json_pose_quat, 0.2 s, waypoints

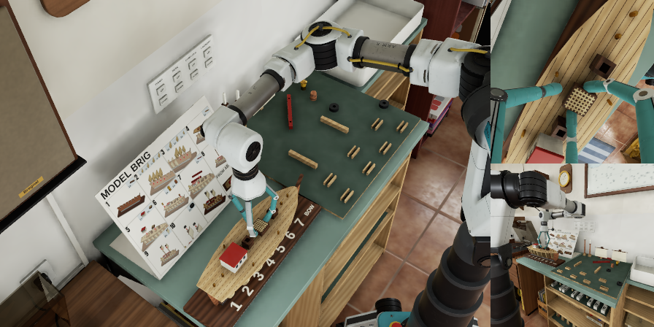R 524 -90 949, -7 4 -100, -83 55 8, 35, tips 0 -23 199, 22 12 200, -22 12 200. Base. Camera 458 686 2112, 7 -64 -76, -100 -4 -6
{"arm": {"position": [0.524, -0.090, 0.949], "rotation": [0.023, 0.473, -0.880, -0.034], "gripper": 0.035, "thumb": [0.000, -0.023, 0.199], "index": [0.022, 0.012, 0.200], "middle": [-0.022, 0.012, 0.200]}, "base": [0.000, 0.000, 0.000]}

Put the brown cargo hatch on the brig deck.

{"arm": {"position": [0.524, -0.090, 0.943], "gripper": 0.021, "index": [0.007, 0.009, 0.196], "middle": [-0.006, 0.009, 0.196]}}
